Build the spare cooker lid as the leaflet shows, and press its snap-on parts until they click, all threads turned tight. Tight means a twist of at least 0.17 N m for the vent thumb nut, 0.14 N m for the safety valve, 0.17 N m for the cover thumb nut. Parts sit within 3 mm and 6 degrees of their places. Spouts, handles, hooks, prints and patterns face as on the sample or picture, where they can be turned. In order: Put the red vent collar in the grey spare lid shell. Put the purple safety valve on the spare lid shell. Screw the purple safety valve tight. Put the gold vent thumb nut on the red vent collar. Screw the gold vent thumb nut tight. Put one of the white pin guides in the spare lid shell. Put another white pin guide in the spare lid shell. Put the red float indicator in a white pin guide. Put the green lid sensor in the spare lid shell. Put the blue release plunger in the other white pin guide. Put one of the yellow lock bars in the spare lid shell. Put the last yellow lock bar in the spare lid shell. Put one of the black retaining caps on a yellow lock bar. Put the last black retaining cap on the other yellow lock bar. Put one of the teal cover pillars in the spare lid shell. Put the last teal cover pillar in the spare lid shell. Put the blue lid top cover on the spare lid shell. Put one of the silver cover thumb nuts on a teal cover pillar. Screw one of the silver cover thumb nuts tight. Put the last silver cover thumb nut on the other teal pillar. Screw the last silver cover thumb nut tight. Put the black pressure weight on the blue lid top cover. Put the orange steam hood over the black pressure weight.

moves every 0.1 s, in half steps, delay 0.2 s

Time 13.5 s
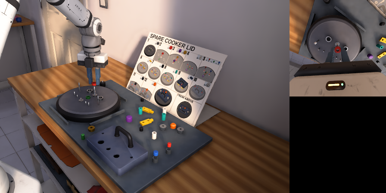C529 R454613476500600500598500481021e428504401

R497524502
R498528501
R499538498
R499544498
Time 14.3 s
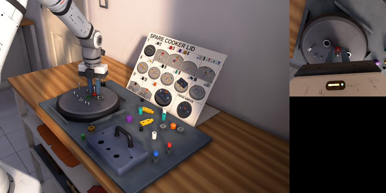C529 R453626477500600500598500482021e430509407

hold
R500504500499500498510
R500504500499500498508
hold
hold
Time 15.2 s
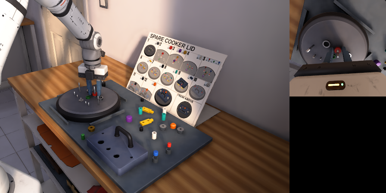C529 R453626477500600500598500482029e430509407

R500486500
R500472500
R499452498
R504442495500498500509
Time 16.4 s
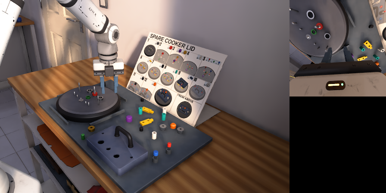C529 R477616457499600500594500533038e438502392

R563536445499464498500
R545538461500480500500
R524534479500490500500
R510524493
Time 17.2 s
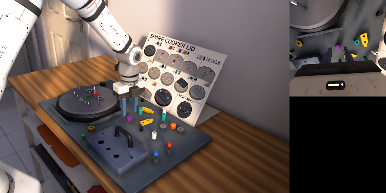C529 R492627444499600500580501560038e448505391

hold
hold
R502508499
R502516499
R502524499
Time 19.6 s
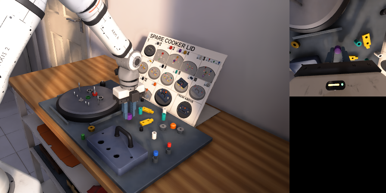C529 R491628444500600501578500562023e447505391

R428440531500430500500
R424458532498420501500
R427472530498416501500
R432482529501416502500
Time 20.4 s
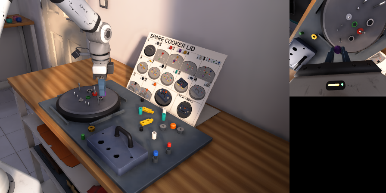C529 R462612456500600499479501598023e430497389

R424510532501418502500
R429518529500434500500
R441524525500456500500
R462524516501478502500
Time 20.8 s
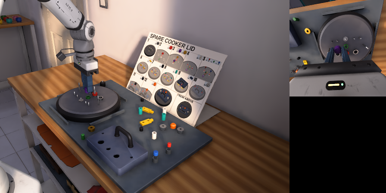C529 R447614463500600499428501570023e424498393

R483522508
R496516501
R500510500
hold
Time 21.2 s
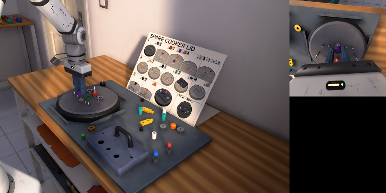C529 R441619465500600500422500562023e422500397

hold
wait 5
R500506500
R500514500
R500518500
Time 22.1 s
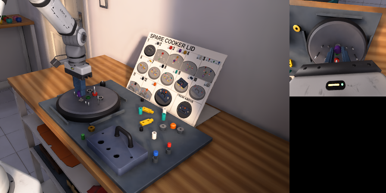C529 R441620465500600500422500562023e423500397

R500516500
R500512500
R500510500
hold
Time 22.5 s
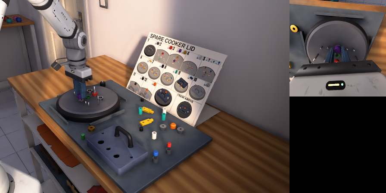C529 R441623466500600500422500562023e423502399

hold
R500504500500548500500
R500504500500596500500
R500502500500614500500
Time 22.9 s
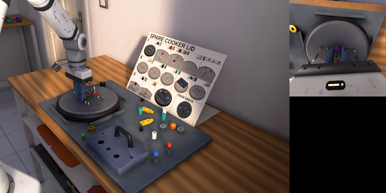C529 R441624466500600500425500566023e423502399

R500502500500616500500
R500502500500618500500
R500502500500618500500
R500502500500616500500
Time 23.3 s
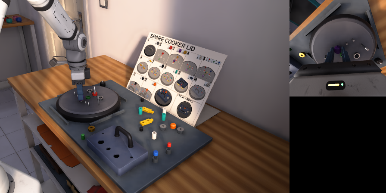C529 R441624465500600500499500600023e423502399

R500502500500616500500
R500502500498618501500
R500502500498618501500
R500502500500616500500
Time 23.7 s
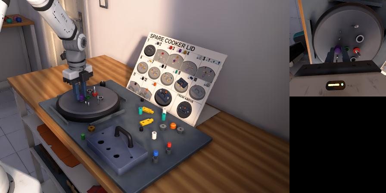C529 R441624465500600500576500565023e423502399

R500502500498616501500
R500502500500616503500
R500502500501616502500
R500502500500616500500
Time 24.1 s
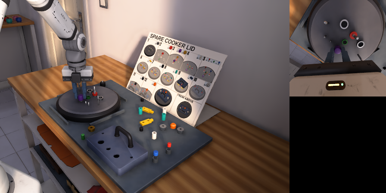C529 R441624465500600500599500484023e423502399

R500502500500616503500
R500502500501616502500
R500502500500616500500
R500502500500616500500
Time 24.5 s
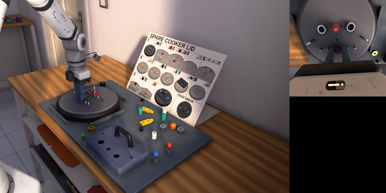C529 R441624465500600500551500414023e423502399

R500500500500616500500
R500500500501616502500
R500500500501616502500
R500500500500616500500
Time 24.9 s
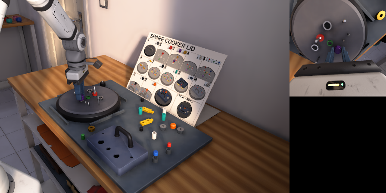C529 R441624465500600500467500406023e423502399

R500500500500614500500
R500500500500614500500
R500500500498608501510
R500500500498568501508
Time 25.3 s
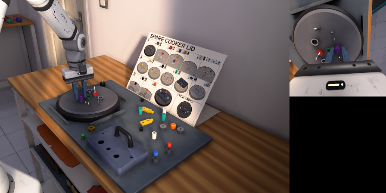C529 R441624466500600500407500464023e423502399

R500500500500524500500
hold
R500500500500492500500
R499500498500452500500
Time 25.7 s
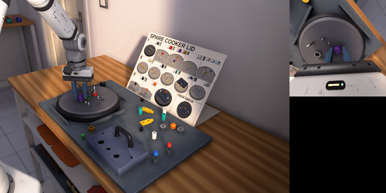C529 R441624466500600500400500505031e423502400

R499500498500408500500
R500498500500388500500
R500500500500384500500
R500500500501382502500
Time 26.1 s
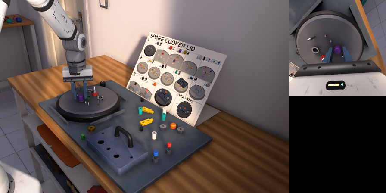C529 R441624465500600500409500459031e423502399

R500500500501382502500
R502500499500384500500
R502500499502384499500
R500500500502384499500
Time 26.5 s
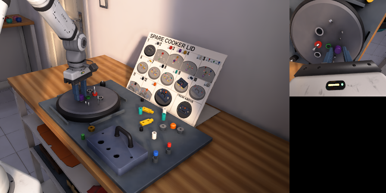C529 R441624466500600500473500404031e423502399

R500498500500384500500
R500498500500384500500
R500500500500384500500
R499500498502384499500
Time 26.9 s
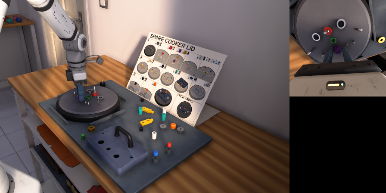C529 R441624466500600500557500418031e423502399

R500500500502384499500
R500500500500384500500
R500500500500382500500
R500500500502382499500
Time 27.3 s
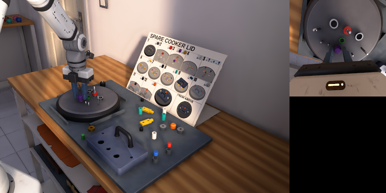C529 R441624465500600500600500491031e423502399

R500498500502384499500
R500498500499384498500
R500500500500384500500
R499500498500384500500
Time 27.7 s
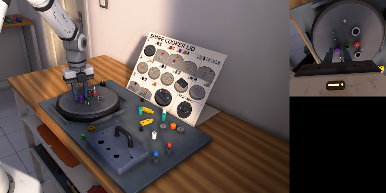C529 R441624466500600500571500571031e423502399

R499500498502384499500
R500500500502384499500
R500500500500392500469
R500500500500432500500
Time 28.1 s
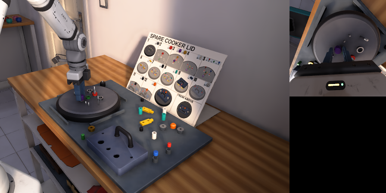C529 R441624465500600500491500600031e423502399

R500500500500476500500
hold
hold
hold
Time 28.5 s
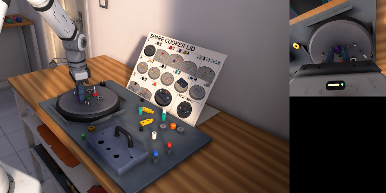C529 R441624465500600500452500588023e423502400

R500500500500548500500
R500500500500598500500
R500500500500616500500
R500500500500616500500
R500500500500616500500
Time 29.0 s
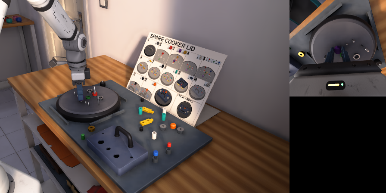C529 R441624465500600500496500600023e423502400

R500500500500616500500
R500500500500616500500
R500500500500616500500
R500500500498616501500
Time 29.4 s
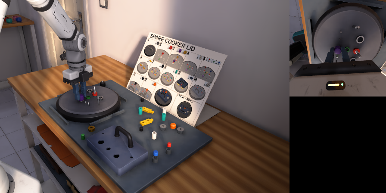C529 R441624465500600500574500567023e423502399

R500500500498616501500
R500500500500616500500
R500500500501618502500
R500500500501618502500
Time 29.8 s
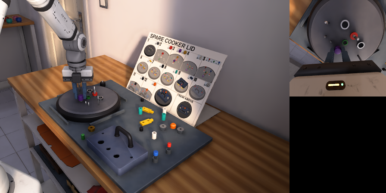C529 R441624465500600500599500486023e423502400

R500500500500616500500
R500500500500616500500
R500500500501616502500
R500500500501616502500
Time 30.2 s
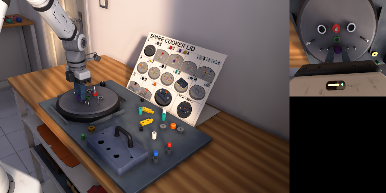C529 R441624465501600500553500415023e423502400

R500500500500616500500
R500500500500618500500
R500500500501618502500
R500500500501616502500
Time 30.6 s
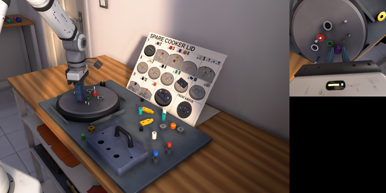C529 R441625465501600500468500405023e423502400

R500500500500616500500
R500500500498616501500
R500500500498608501510
R500500500500568500508
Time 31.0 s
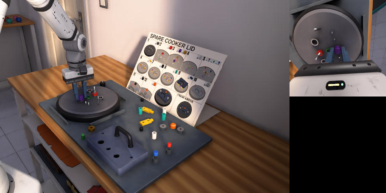C529 R441625465500600500407500464023e423502400

R500500500500524500500
hold
R500498500500492500500
R500498500500452500500
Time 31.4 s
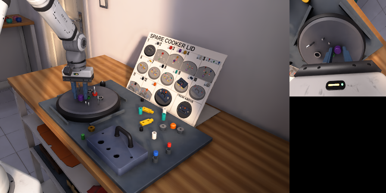C529 R441625465500600500400500504031e423502400

R500500500500408500500
R500500500500388500500
R500500500500384500500
R499500498500384500500
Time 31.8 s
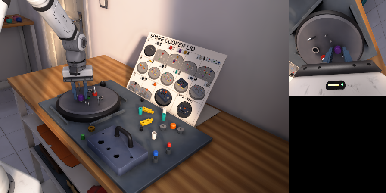C529 R441625466500600500409500459031e423502400

R499500498500384500500
R500498500500382500500
R500498500500382500500
R500500500500384500500
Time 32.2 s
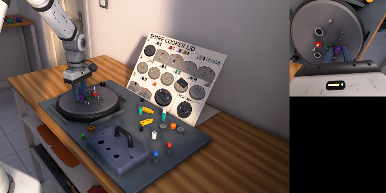C529 R441625465500600500473500404031e423502400

R500500500500384500500
R500500500500384500500
R500500500500384500500
R500500500500384500500
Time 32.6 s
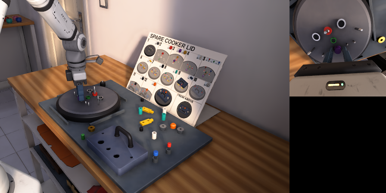C529 R441624466500600500557500418031e423502400

R500500500500384500500
R500500500500384500500
R500500500500384500500
R500498500500384500500
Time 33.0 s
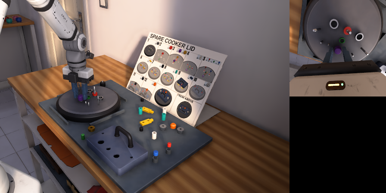C529 R441625466500600500600500491031e423502400

R502498499502382499500
R500500497502382499500
R499500498500384500500
R498500501500384500500
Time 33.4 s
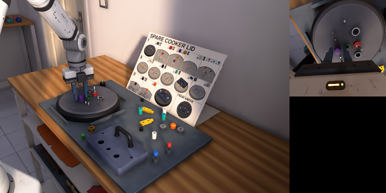C529 R441624465500600500570500571031e423502399

R500500500500384500500
R500500500500384500500
R500500500500392500469
R500500500500432500500
